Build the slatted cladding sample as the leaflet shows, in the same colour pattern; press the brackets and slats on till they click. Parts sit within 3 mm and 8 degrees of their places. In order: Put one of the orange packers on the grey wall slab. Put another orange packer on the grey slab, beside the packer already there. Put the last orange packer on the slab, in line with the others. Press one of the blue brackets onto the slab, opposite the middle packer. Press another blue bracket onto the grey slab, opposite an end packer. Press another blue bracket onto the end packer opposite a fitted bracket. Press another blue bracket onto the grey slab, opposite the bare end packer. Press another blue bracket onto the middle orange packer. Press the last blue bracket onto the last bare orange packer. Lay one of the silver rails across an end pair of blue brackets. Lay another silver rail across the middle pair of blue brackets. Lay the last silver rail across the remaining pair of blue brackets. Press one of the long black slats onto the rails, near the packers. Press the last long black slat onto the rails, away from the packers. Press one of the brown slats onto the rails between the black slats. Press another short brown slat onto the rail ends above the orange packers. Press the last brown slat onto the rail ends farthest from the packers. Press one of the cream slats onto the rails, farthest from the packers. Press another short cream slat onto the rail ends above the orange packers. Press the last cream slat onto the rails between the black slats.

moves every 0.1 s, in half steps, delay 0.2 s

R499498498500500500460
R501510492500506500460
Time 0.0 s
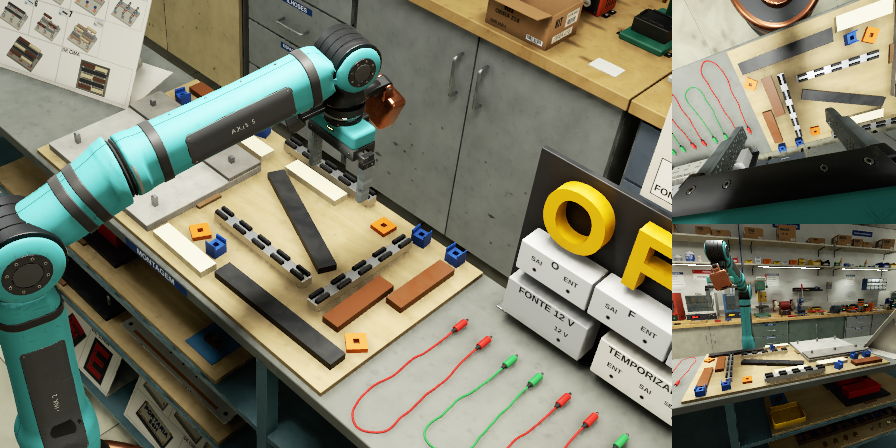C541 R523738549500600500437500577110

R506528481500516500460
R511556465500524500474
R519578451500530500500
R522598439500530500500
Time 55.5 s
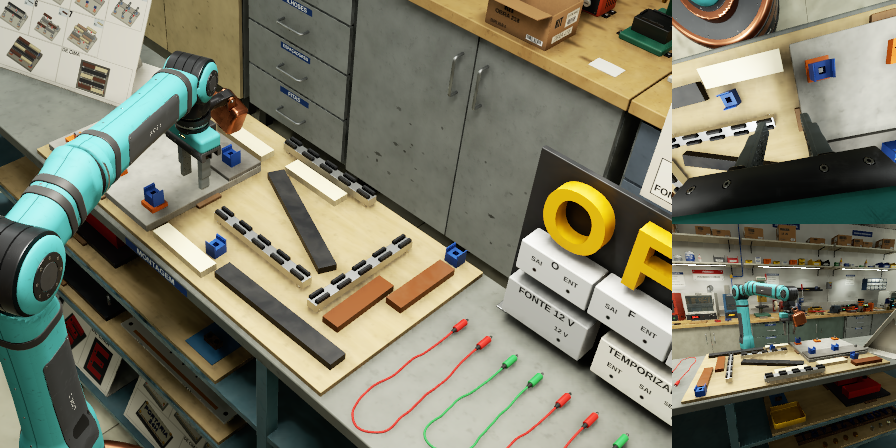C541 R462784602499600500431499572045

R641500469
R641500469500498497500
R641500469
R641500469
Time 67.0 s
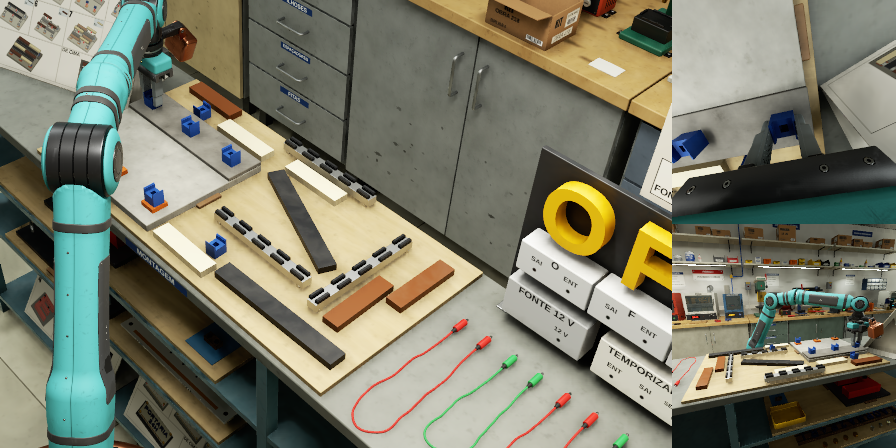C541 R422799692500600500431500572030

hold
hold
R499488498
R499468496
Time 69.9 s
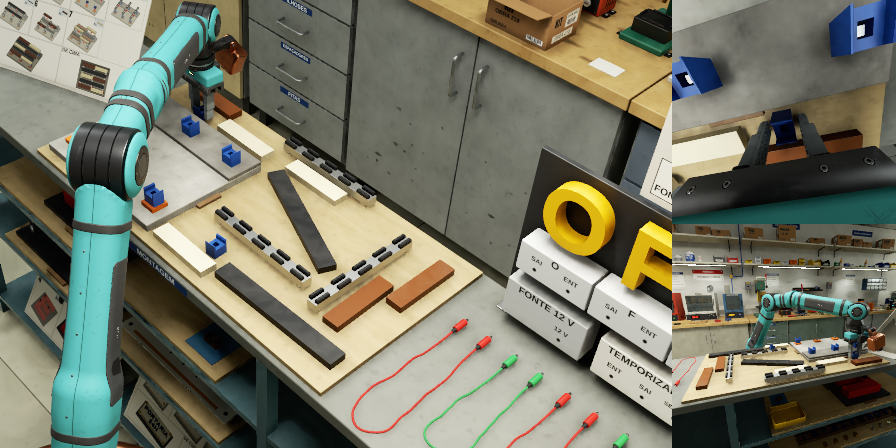C541 R450806692500600500432500573039

hold
R500494497
R499476498
R499454498500498500500
R495430494500490500500
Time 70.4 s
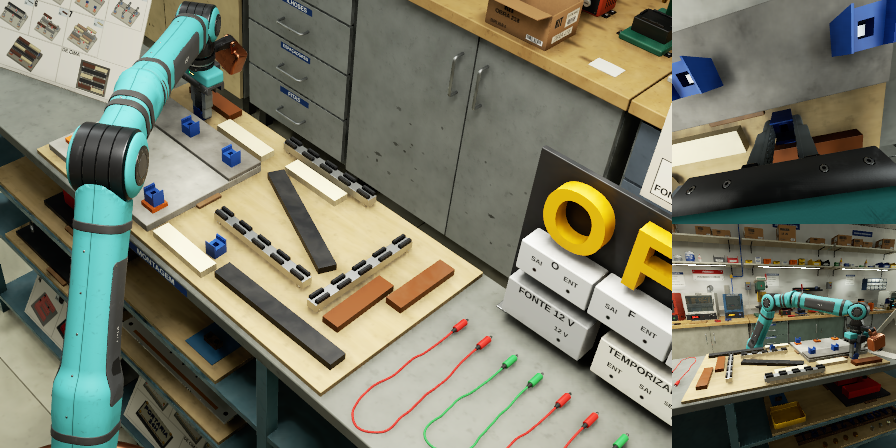C541 R450806692500600500432500573025

R492420486500480500500
R486420473500468500500
R476428461500460500500
R467444448500456500500
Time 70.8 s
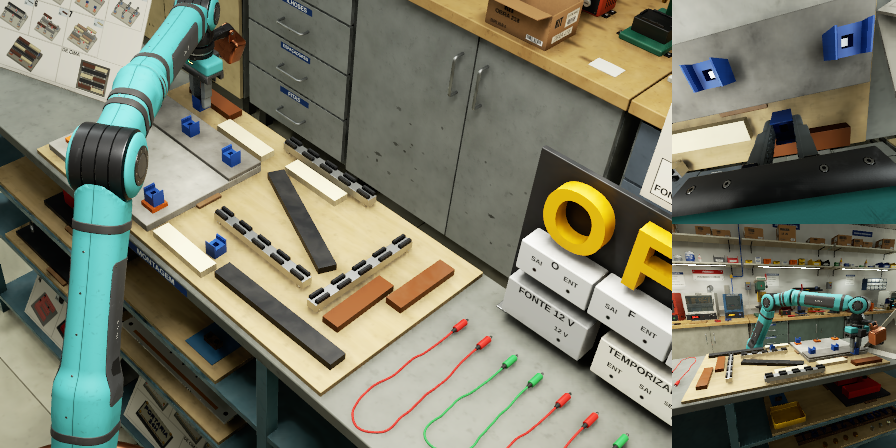C541 R449796691500600500427500568025

R460460438500454500500
R456476433500454500500
R455486429500454500500
R454492427500454500500
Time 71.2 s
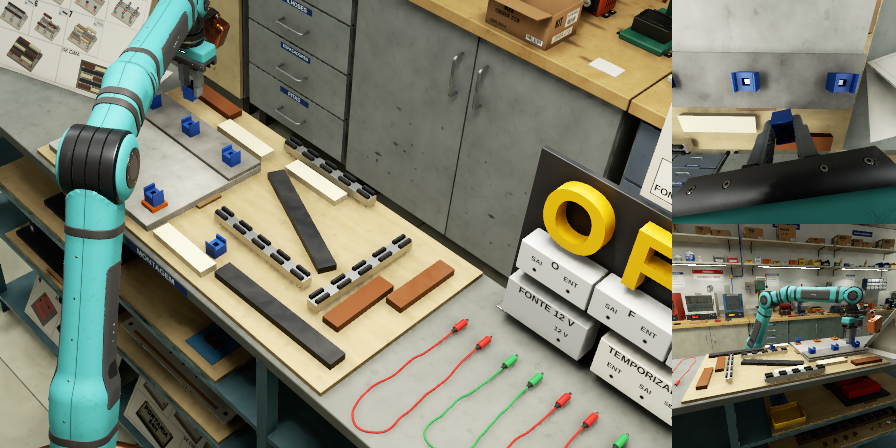C541 R444787683500600500412500548025

R453494425500454500500
R451496427500454500500
R452496428500454500500
R452498428498454501500
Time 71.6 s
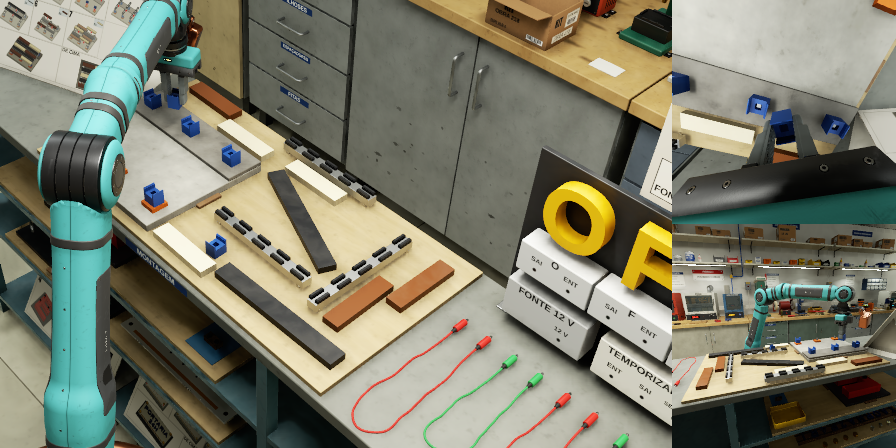C541 R436786671501600500403501522025

R454496427498452501500
R454496427498452501500
R454496427501454502500
R451496427501454502500
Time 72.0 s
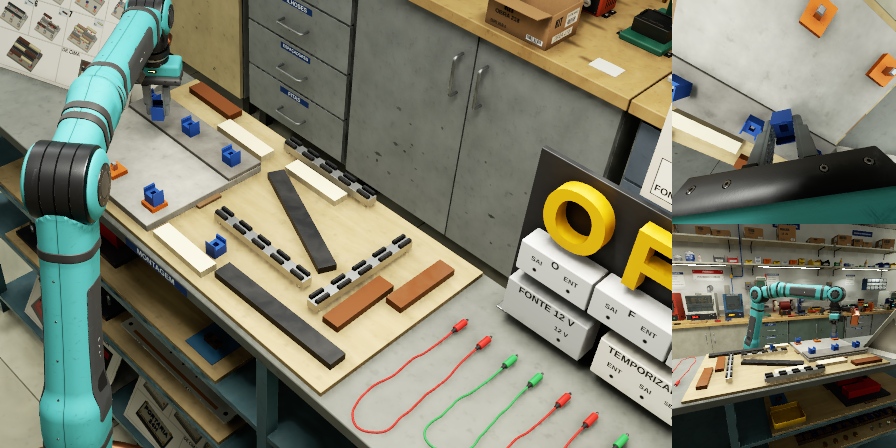C541 R428786659501600500400501495025

R451496427501454502500
R454498427500454500500
R454500427500454500500
R454506427500454500500
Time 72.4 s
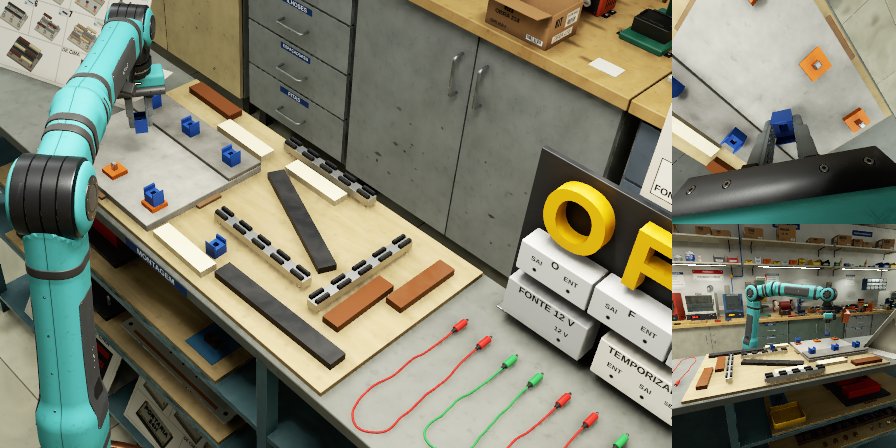C541 R420786648500600500405500468025

R455512431498454501500
R463520443498454501500
R474524457498456501500
R486520473500468500500
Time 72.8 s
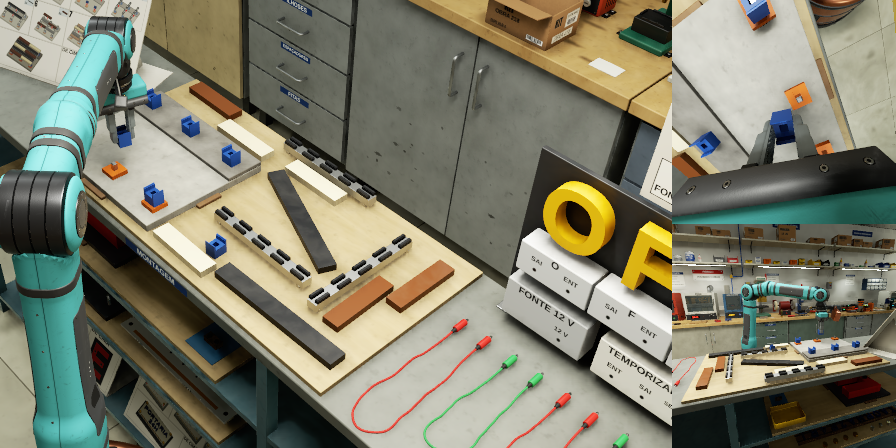C541 R413788636500600500417500444025

R492510486
hold
hold
hold
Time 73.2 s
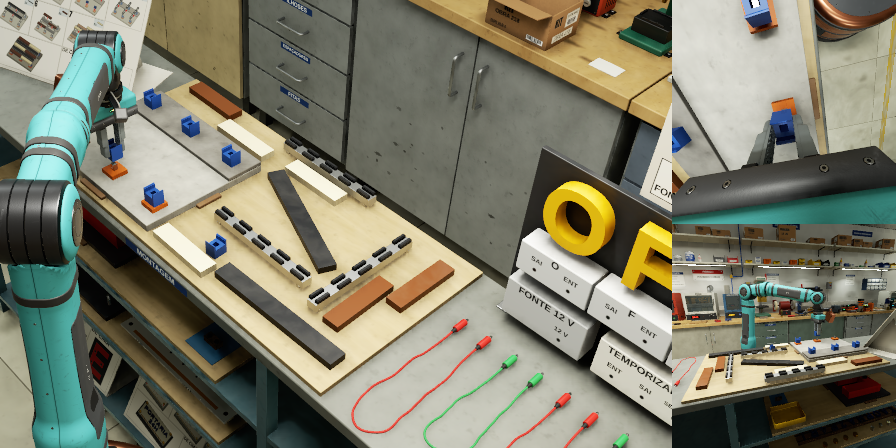C541 R410791632500600500428500431025

R499506498
R499514498
R499520498
R499520498
R499522496
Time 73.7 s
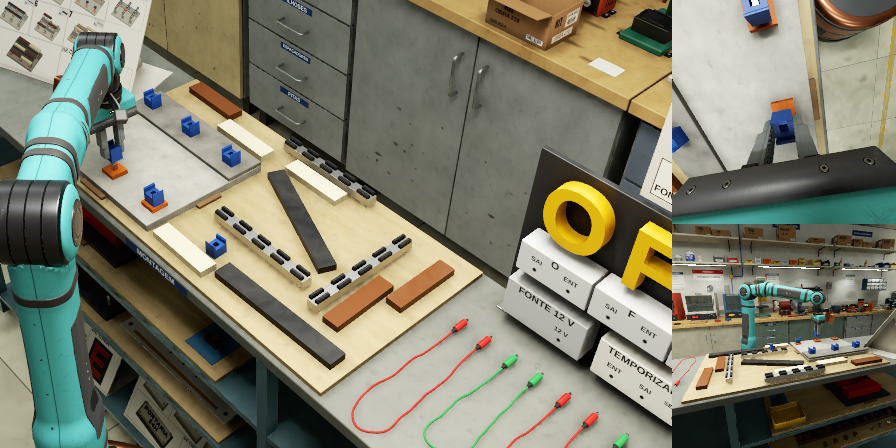C541 R410793632500600500428500431025

R500526497
R500530497
R500530497
R499526498
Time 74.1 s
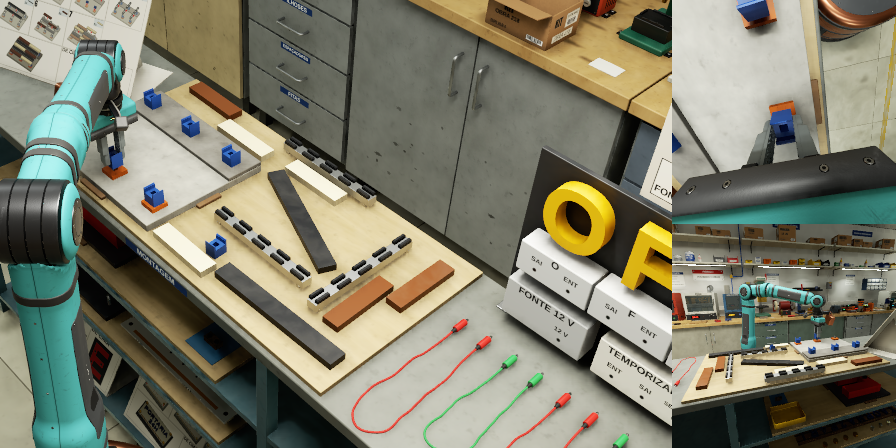C541 R410797632500600500428500431025

R500522497
hold
R500518497
R500506497
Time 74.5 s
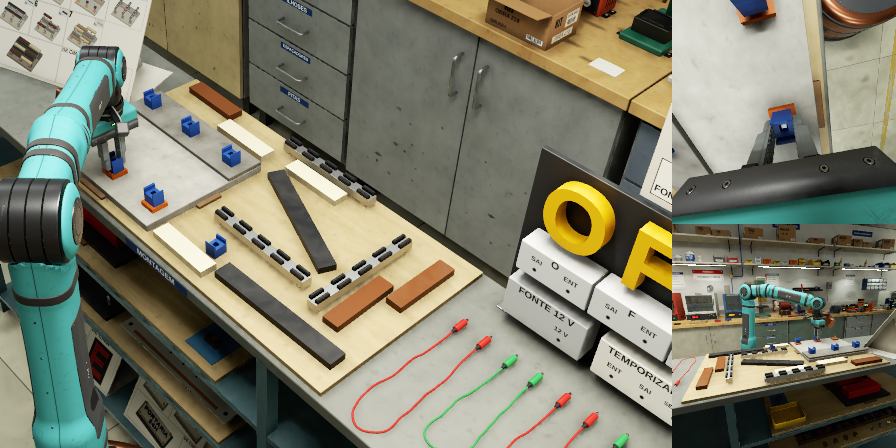C541 R410799632500600500428500431025

R500492497
R500490497
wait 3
R500490497500500500510
R500490497500500500509
hold
hold
R500488497
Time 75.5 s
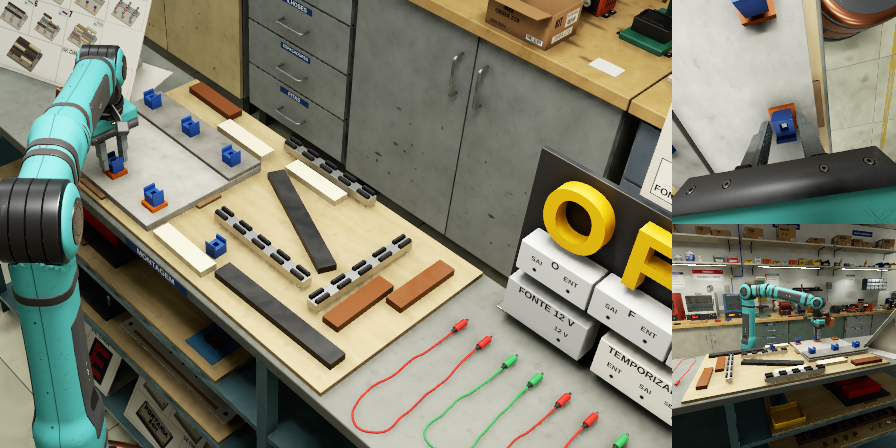C541 R410798632500600500428500431034

R501466494
R508444487
R523426473500498500500
R544430455
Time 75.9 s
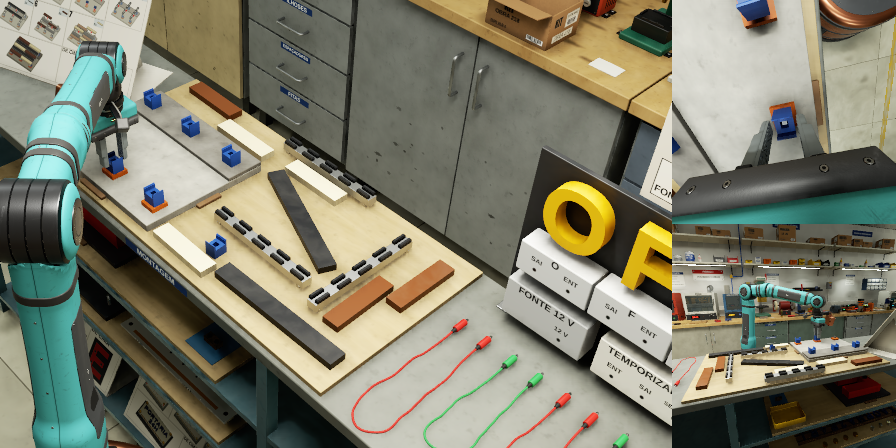C541 R411794632500600500428500431034

R569450432500496500500
R587474416
R596490407
R597496406500498500511
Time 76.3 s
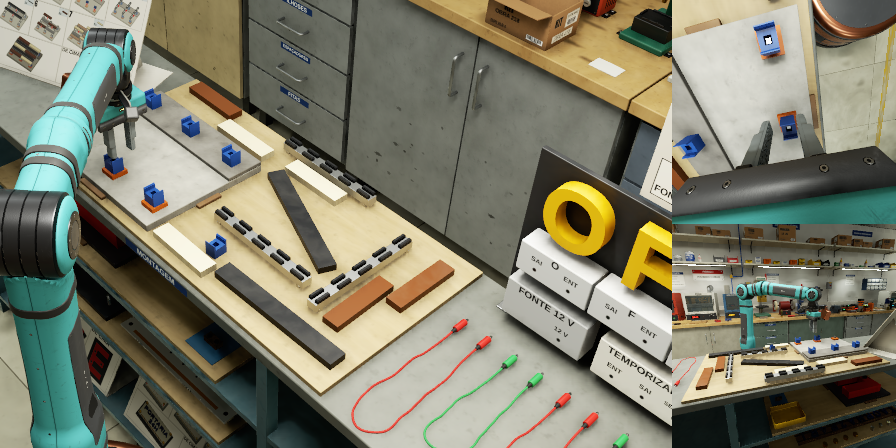C541 R420786623500600500429500429034

R598498404
R598498404499496498500
R598498404
R599498405
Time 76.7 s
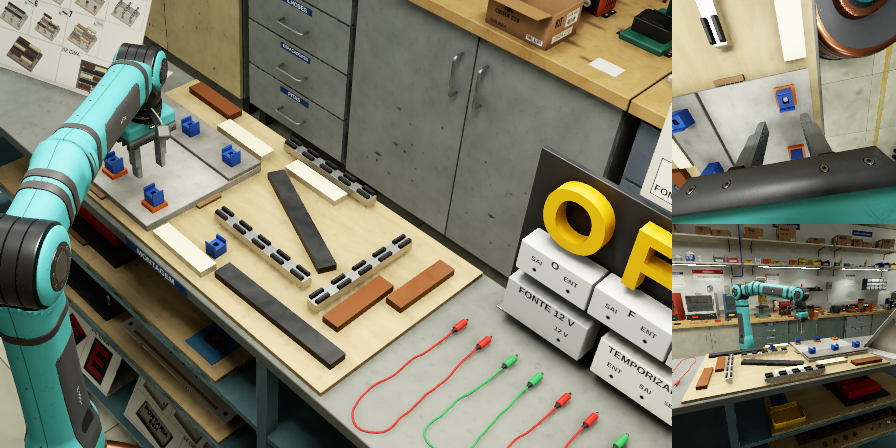C541 R437785607499600500430499428045

R601498404500498497500
R600498402
R598502404499496498500
R588516413
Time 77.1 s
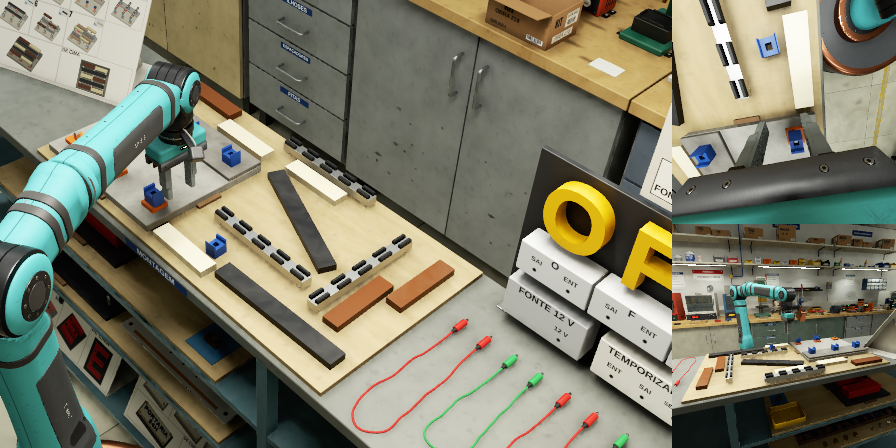C541 R453785592500600500431500427045

R571538431499496498500
R549554452
R527558473
R513546488499498498500
